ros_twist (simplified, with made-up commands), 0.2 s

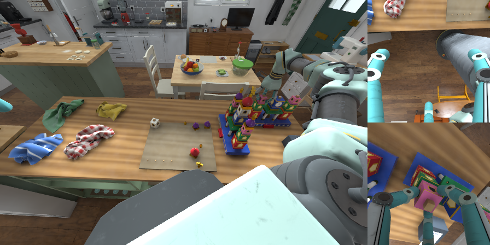R 423 -737 198, 4 -15 -99, -46 -88 12, 38, tips 0 -28 146, 24 11 149, -24 12 149. L 371 258 532, 0 0 -100, 0 -100 0, 142, tips 0 82 147, 71 -41 147, -71 -41 147. Base. Head -26 49. Camera 95 -36 671, 58 -28 -76, -44 -90 0

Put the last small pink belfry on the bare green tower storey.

right_twist: {linear: {x: 0.000, y: 0.000, z: 0.000}, angular: {x: 0.00, y: 0.00, z: 0.00}}
right_gripper: {position: 0.039}
right_thumb: {thumb_x: 0.000, thumb_y: -0.005, thumb_z: -0.005}
right_index: {index_x: 0.039, index_y: 0.013, index_z: 0.010}
right_middle: {middle_x: -0.038, middle_y: 0.014, middle_z: 0.010}
left_twist: {linear: {x: 0.000, y: 0.000, z: 0.000}, angular: {x: 0.00, y: 0.00, z: 0.00}}
left_gripper: {position: 0.142}
left_thumb: {thumb_x: 0.000, thumb_y: 0.000, thumb_z: 0.000}
left_index: {index_x: 0.000, index_y: 0.000, index_z: 0.000}
left_middle: {middle_x: 0.000, middle_y: 0.000, middle_z: 0.000}
cmd_vel: {linear: {x: 0.000, y: 0.000}, angular: {z: 0.00}}
head: {pan: 0.00, tilt: 0.00}
